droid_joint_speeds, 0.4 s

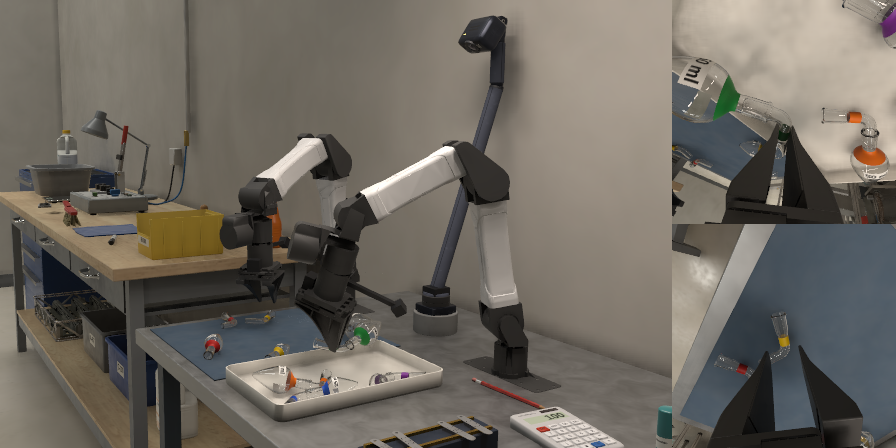R joints 19 8 111 64 91 -27, 303 -244 911, -4 -4 -100, -71 70 0, 33. L joints 24 9 109 47 75 -24, 350 139 909, 12 -34 -93, 78 61 -12, 12. Camera 1057 1299 1331, -51 -85 -14, -85 52 1

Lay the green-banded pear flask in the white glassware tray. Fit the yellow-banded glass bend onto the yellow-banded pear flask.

[0.00, 0.00, 0.02, -0.04, -0.01, 0.01, 0.57, 0.00, 0.01, 0.01, -0.02, 0.00, 0.00, 0.90]
